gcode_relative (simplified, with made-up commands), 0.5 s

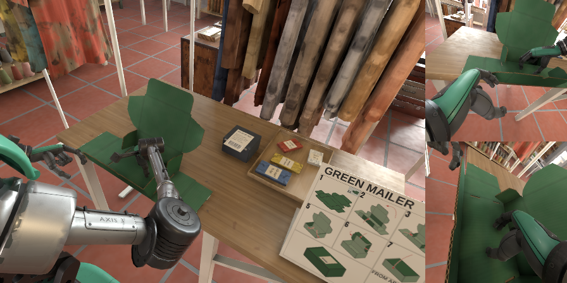R 467 -49 17, 1 0 -100, 56 83 1, 51, tips 16 12 124, 23 78 125, 6 78 125, -10 41 64, -21 40 58. L 325 133 37, 14 -75 -64, -98 -17 -1, 58, tips 15 -10 124, 24 -83 125, 7 -83 125, -10 -40 66, -22 -39 59. Base. Camera 26 -529 714, 68 32 -66, 49 -87 7

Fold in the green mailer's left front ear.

T1 G91 G1 X0.0 Y0.0 Z0.0 A0.0 B0.0 C0.0 S48.3
T1 M100 (thumb) -0.1 1.2 -0.1
T2 G91 G1 X44.6 Y-7.4 Z10.1 A0.1 B-0.5 C-3.9 S58.4
T2 M100 (thumb) -0.1 -1.5 0.0
T2 M100 (index) 0.0 1.1 0.0
T2 M100 (middle) 0.0 0.9 0.0
